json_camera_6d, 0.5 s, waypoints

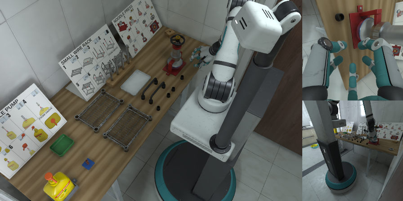R 290 -260 1665, -52 24 82, 14 -92 36, 50, tips 0 -33 147, 31 -10 146, 19 26 147, -19 27 147, -31 -10 147. Base. Camera 2093, 1 -58 -82
{"arm": {"position": [0.290, -0.260, 1.665], "rotation": [-0.844, -0.306, -0.442, 0.143, -0.921, 0.363], "gripper": 0.050, "thumb": [0.000, -0.033, 0.147], "index": [0.031, -0.010, 0.146], "middle": [0.019, 0.026, 0.147], "ring": [-0.019, 0.027, 0.147], "little": [-0.031, -0.010, 0.147]}, "base": [0.000, 0.000, 0.000]}

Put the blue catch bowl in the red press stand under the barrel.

{"arm": {"position": [0.297, -0.260, 1.659], "rotation": [-0.844, -0.306, -0.440, 0.141, -0.919, 0.368], "gripper": 0.050, "thumb": [0.000, -0.033, 0.147], "index": [0.031, -0.010, 0.146], "middle": [0.019, 0.026, 0.147], "ring": [-0.019, 0.026, 0.147], "little": [-0.031, -0.010, 0.147]}, "base": [0.000, 0.000, 0.000]}
